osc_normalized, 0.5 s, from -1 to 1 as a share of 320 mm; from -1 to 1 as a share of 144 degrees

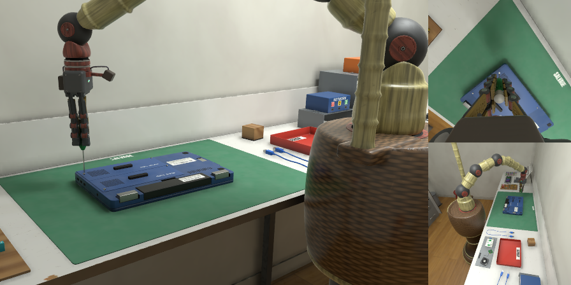R 603 511 135, -1 0 -100, 78 -62 0, 13. Base. Camera -498 965 448, 74 -61 -27, -63 -78 2

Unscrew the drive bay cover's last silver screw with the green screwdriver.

[-0.005, -0.006, -0.020, -0.001, -0.001, -0.126, 1.00, 0.000, 0.000, 0.000]
